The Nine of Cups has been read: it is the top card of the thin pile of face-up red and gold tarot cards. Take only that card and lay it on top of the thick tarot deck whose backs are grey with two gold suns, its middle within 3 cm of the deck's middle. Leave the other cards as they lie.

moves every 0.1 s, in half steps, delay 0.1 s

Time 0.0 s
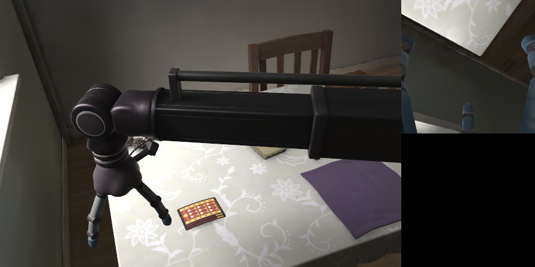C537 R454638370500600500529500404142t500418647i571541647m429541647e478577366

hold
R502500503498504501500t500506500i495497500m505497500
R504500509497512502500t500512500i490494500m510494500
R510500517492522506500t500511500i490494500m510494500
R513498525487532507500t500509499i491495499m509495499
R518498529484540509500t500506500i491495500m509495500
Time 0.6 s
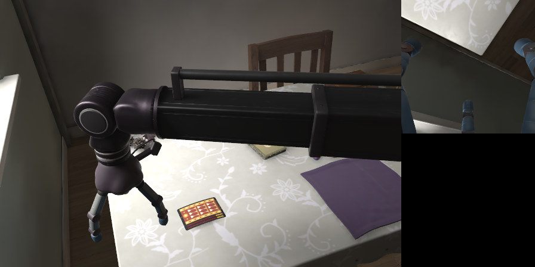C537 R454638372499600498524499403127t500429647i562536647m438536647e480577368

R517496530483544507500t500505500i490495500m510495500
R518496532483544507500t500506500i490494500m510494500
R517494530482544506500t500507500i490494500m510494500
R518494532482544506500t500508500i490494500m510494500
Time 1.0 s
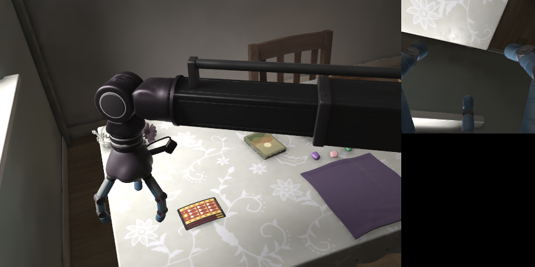C537 R457638376493599490500490401105t500436647i551529647m449529647e486577376

R518492532482544506500t500508500i490494500m510494500
R518492532480544507500t500508500i496498500m504498500
R519490530480544507500t500508500i496498500m504498500
R518490529479544505500t500509500i497498500m503498500
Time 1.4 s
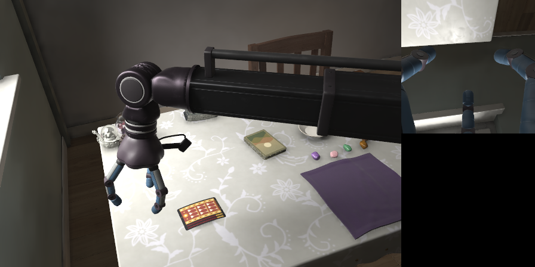C537 R460637382485597482475479406082t500446647i540523647m460523647e493577385

R518488532481544504500t500501500i499500500m501500500
R517488530478544504500t500507499i489493498m511493498
R518488532478544504500t500503500i499499500m501499500
R519486530478544504500t500507500i493496499m507496499
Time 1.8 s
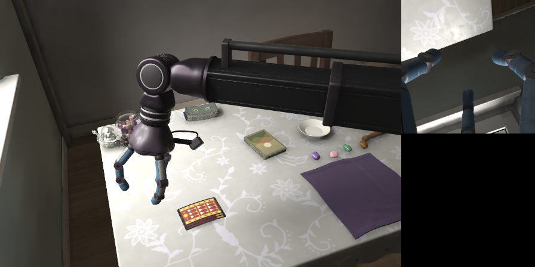C537 R463635387477594475452467419073t500452647i537521647m463521647e500577393

R519484530478542504500t500502500i504502500m496502500
R518484532477542502500i503502500m497502500
R519482533477542502500
R519482533474542502500
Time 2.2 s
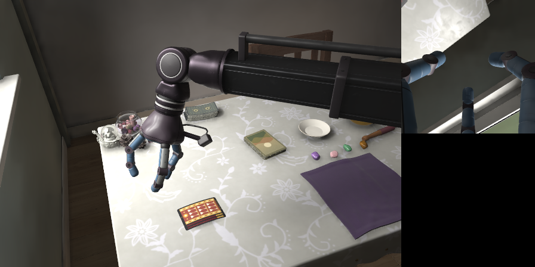C537 R466632392468590470435456439066t500458646i535520646m465520646e508577400

R521480532475542503500
R519480533474542502500
R521480532474542502500
R519478533474542502500
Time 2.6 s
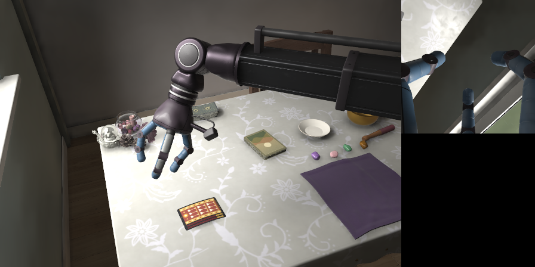C537 R469629397459584466423448464069t500458646i537521646m463521646e516577407

R521478532472540503500
R522478534471540501500
R522478534470540502500
R523476535470540502500
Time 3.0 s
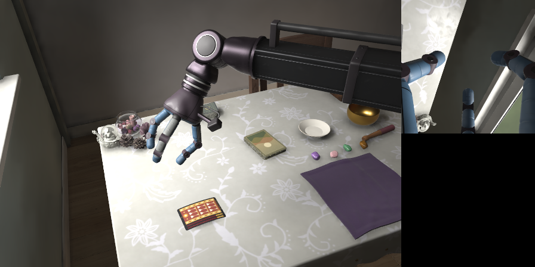C537 R472625403450578464418444493069t500458646i537521646m463521646e524577412

R523476535470538502500
R523474535468538501500
R523474535468538501500
R526472536468538501500
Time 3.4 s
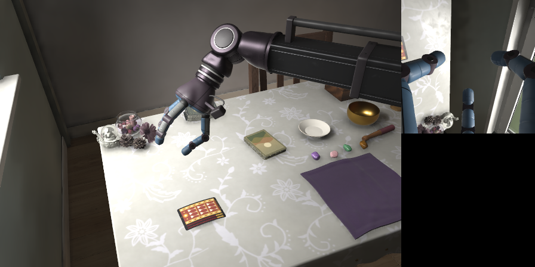C537 R475621409440571463420444522069t500458646i537521646m463521646e533577418

R527472535467536502500
R527470537467536502500
R527472537465536503500
R526474536468534503500
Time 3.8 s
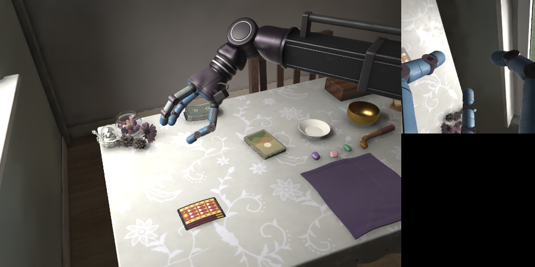C537 R480616415432563464428451549069t500458646i537521646m463521646e541577422

R524476530472528503500
R519480523477522502500
R514484519481516501500
R509490513488512501500
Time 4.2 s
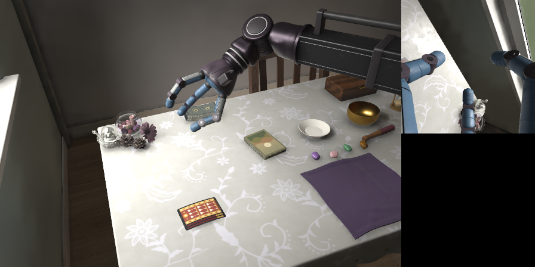C537 R483611421425556466440461569069t500458646i537521646m463521646e549577425

hold
hold
hold
hold
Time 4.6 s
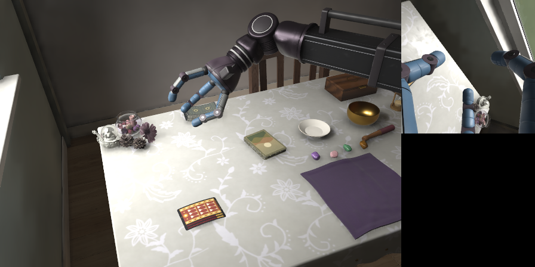C537 R485610422422554467444464574069t500458646i537521646m463521646e551577426

R500506500
R500514500e498514501
R500526500e498524501
R500536500e498536501
R500548500e498546501
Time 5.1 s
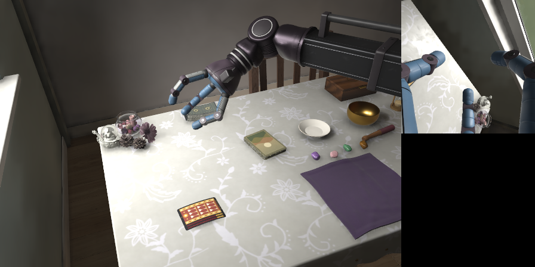C537 R485613422423554467443464574069t500458646i537521646m463521646e551579426

R500558500e497552500
R500568500e494556499
R499570498e494556499
R499568498e494556499
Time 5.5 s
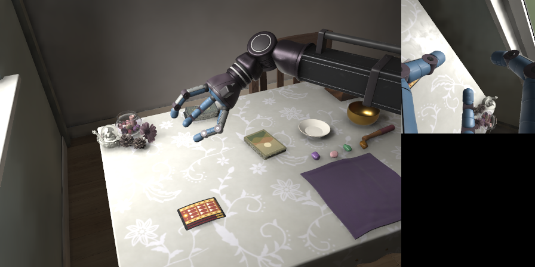C537 R485623422423555468443464574069t500458646i537521646m463521646e551587426

R500564500e497556500
R500564500e498556501
R500564500e498556501
R500562500e498556501
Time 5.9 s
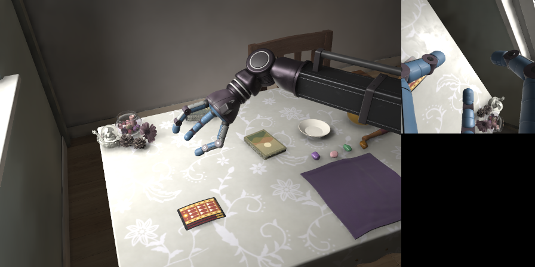C537 R485633422423556468443464574069t500458646i537521646m463521646e551597426

R500562500e498556501
R500562500e498556501
R500562500e498556501
R500562500e498556501
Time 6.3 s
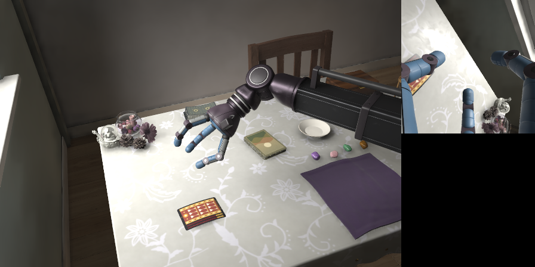C537 R485643422423556468443464574069t500458646i537521646m463521646e551607426

R500562500e498556501
R500564500e498556501
R500562500e498556501
R500562500e498556501
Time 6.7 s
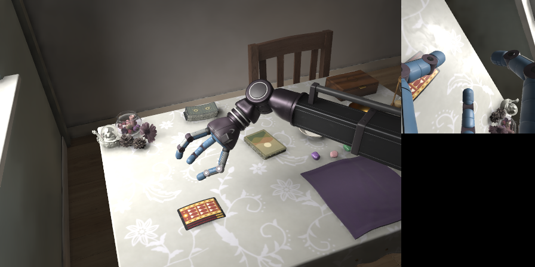C537 R485653422423556468443464574069t500458646i537521646m463521646e551617426

R500562500e498556501
R500564500e498556501
R500562500e498556501
R500564500e498556501
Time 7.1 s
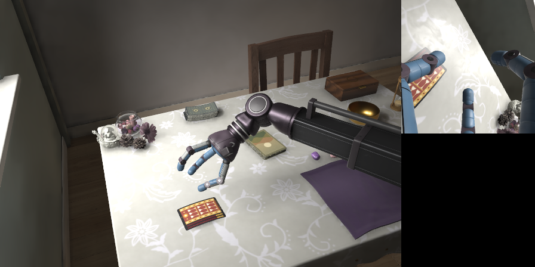C537 R485663422423556468443464574069t500458646i537521646m463521646e551627426

R500562500e498556501
R500556500e501556502
R500546500e504552502
R500532500e504538502
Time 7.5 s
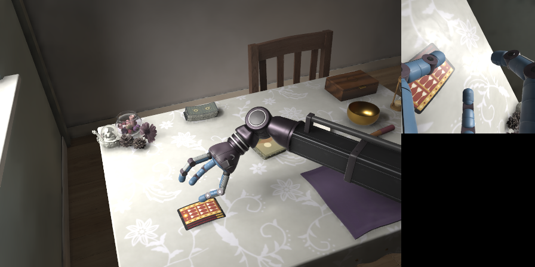C537 R485673422423555467443464574069t500458646i537521646m463521646e551637426

R500518500e501522502
hold
R500502500
hold
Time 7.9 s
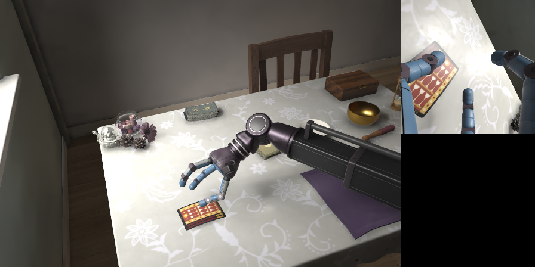C537 R485676422423554467443464574069t500458646i537521646m463521646e551643426

hold
R500504500
R500516500e498516501
R500530500e498530501
R500536500e498534501
R500526500e498526501
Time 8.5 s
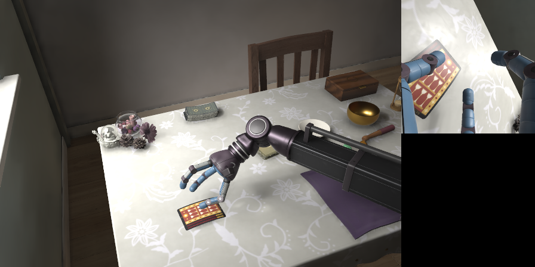C537 R485679422423554467443464574069t500458646i537521646m463521646e551645426

hold
hold
R500500500
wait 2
R503506498500498497500
R508512497503498493500
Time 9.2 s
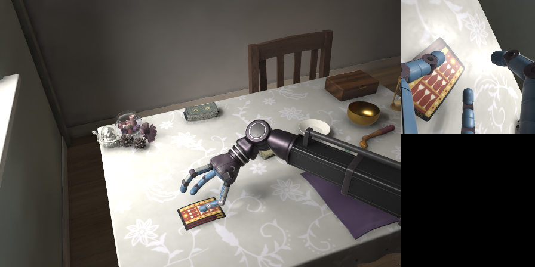C537 R485681422423554467443464574069t500458646i537521646m463521646e551648426

R509526496505498486500
R508534494508498480500
R504534495508498480500
R500526497506498484500
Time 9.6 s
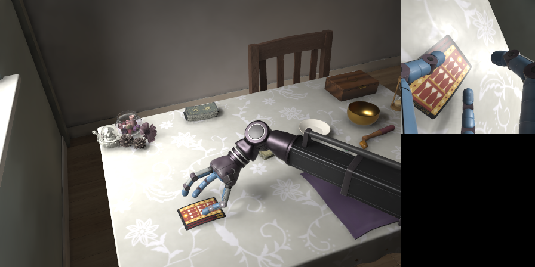C537 R486685422427560468440466573069t500458646i537521646m463521646e550648425

R499516498
R499512498503500493500
R499510496501500494500
R500508497501500494500
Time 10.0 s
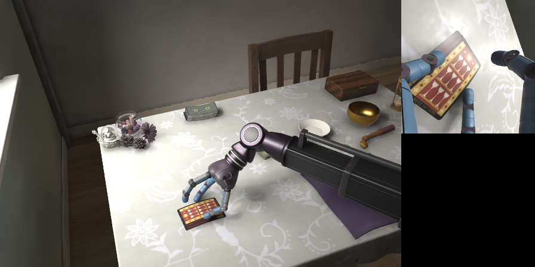C537 R486689421432566469437469571069t500458646i537521646m463521646e547648424

R500506497
hold
Rt500499501m497498501
Rt500498501
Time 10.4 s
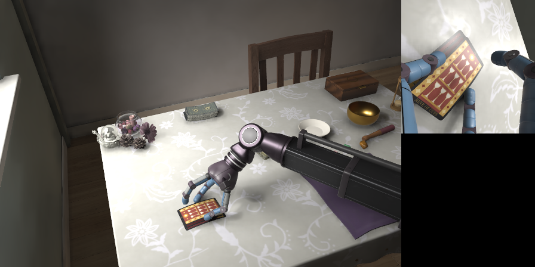C537 R486689421433568469437470571068t500459646i537521646m465524646e547648424

Rm496497501
Rt500502500i498499500m499495501
Rt500504500i496498500m502495500
R497504500502498499500
Rt500504500i496498500m502495500
Rt500504500i496498500
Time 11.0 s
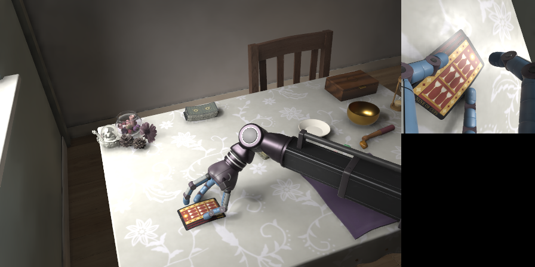C537 R487690421434568470436470571062t500463646i534520646m467523646e547648424

R497500500500500500500t500499501m501495501
Ri497498501m501494501
Ri498498500
Rt500502500m500495500
R497498500t500505499i495497498m503493499
R497488500e499488498
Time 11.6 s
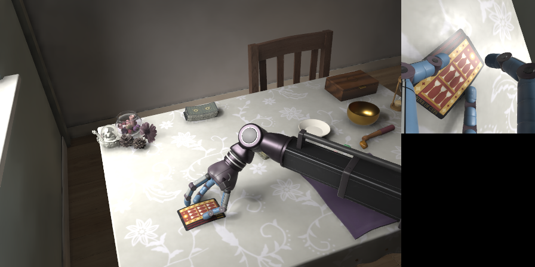C537 R486690421434568469436470571056t500464647i529517647m470523647e546648424

R497472500e499472498
R499452498e503456500
R502434499e506446501
R500428500e508442501
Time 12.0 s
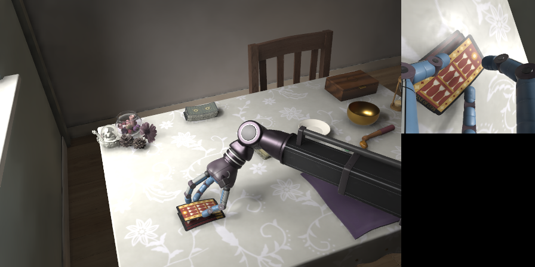C537 R486686421434568469436470571053t500464647i525514645m469521647e546644424

R500430500e507442503
R500434500e503444500
R500438500e500444500
R500436500e500444500
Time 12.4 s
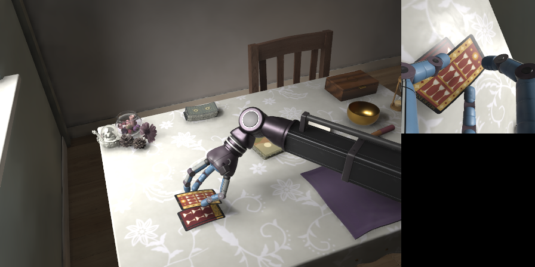C537 R486675421433567469437469571053t500464647i525514645m469521647e547634424

R500438500e500444500
R500446500e497444500
R500460500e496456498
hold
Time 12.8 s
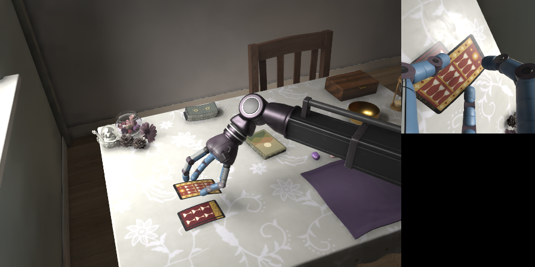C537 R486665421433567469437470571053t500464647i525514645m469521647e547624424

hold
hold
R500500507
R501498519500502503500t500503499i501501501m503495499
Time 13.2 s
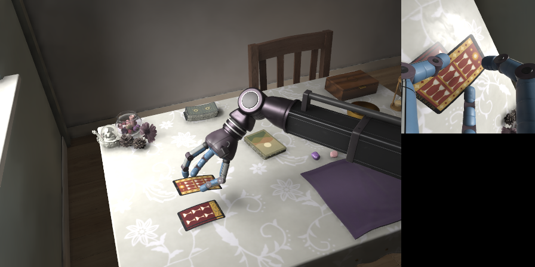C537 R486663421434568469436470571053t500464647i525514645m469521647e546621424

R503494542499506506500t500501499i504503501m501496499
R504492564499510506500t500499500i506504501m500497500
R506490587499514508500i506503501m500498500
R504488605499516508500m500498500
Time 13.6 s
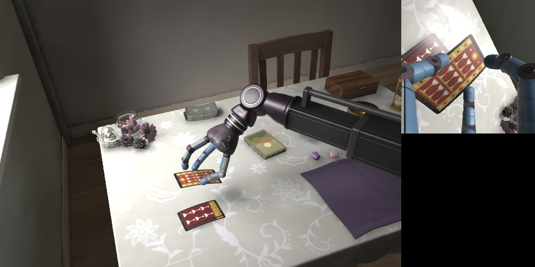C537 R487662428431566472440469573057t500463646i529517646m468520647e548621428

R506486621500518507500m500498500
R506486629500518507500
R506488631500518507500
R507492633502518506500
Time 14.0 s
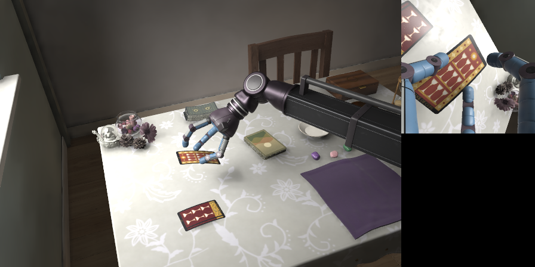C537 R487660449425563479449467579059t500463647i532518647m467519647e550621442

R507496633502520503500
R506498631502520503500m502498499
R506500631501520502500
R504500633503518500500
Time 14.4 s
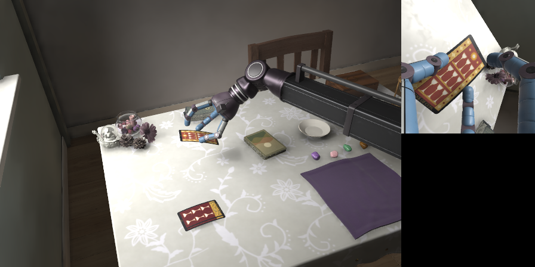C537 R488659472422562488459465584059t500462647i532518647m467519647e552621458

R506502631503518500500
R504502633503518498500t500502500
R504506633502520496500
R503512631501520492500m502498500
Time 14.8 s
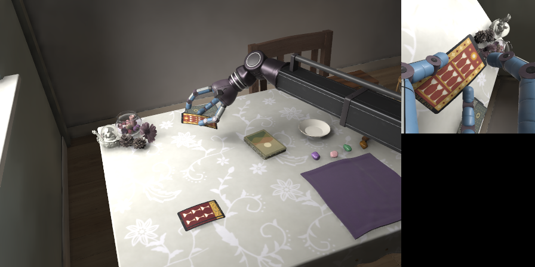C537 R489659495421562497468464587059t500462647i532518647m467519646e552621475

R503518631502520489500
R501520632502518486500
R501522628501518484500t500502499
R502524622500516483500
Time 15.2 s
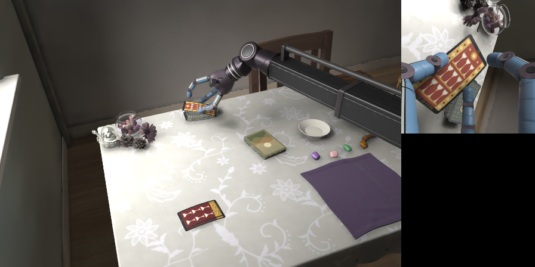C537 R490662518426567506475465590059t500462647i532518647m468519647e550621491

R501524610499516481500m502497499
R499524597499514481500
R497524581499512481500t500503500
R499522567498510484500
